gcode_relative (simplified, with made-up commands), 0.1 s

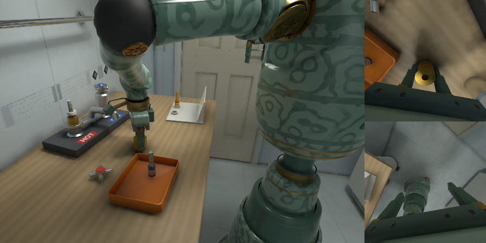R 414 -231 203, 0 0 -100, 0 -100 0, 110. L 296 445 21, -1 0 -100, 95 -31 -1, 41. Base. Camera -266 698 409, 72 -53 -45, -58 -81 3

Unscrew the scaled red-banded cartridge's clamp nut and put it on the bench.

T2 G91 G1 X0.0 Y0.2 Z-1.7 A0.0 B0.0 C0.0 S30.8
